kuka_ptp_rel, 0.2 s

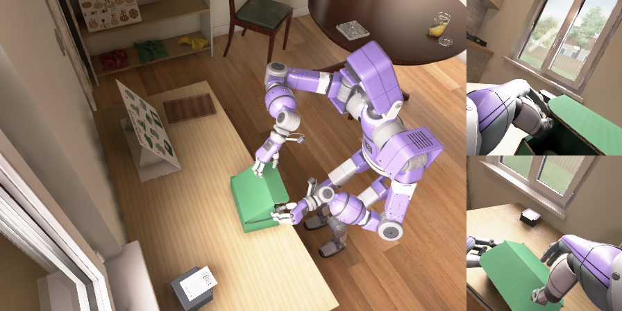R joints 121 39 -84 117 62 -74 70, 516 -29 217, -2 12 -99, 97 22 0, 57, tips 15 11 125, 24 82 126, 6 83 125, -10 40 66. L joints 33 27 -37 122 -46 -58 129, 541 114 115, 83 -43 -36, -54 -79 -28, 0, tips 20 -38 123, 24 -54 126, 5 -48 124, -11 -43 55. Torso joints 389. Base. Camera 969 649 1377, -24 -55 -80, -93 37 3

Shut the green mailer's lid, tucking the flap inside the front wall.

R: PTP_REL {A1 -0.13, A2 -4.39, A3 -1.27, A4 -2.30, A5 -1.69, A6 -0.15, A7 2.37}
L: PTP_REL {A1 0.08, A2 0.01, A3 0.03, A4 0.04, A5 0.11, A6 -0.03, A7 -0.07}
L: SET_index({index_x 0.0, index_y -1.3, index_z 0.8})
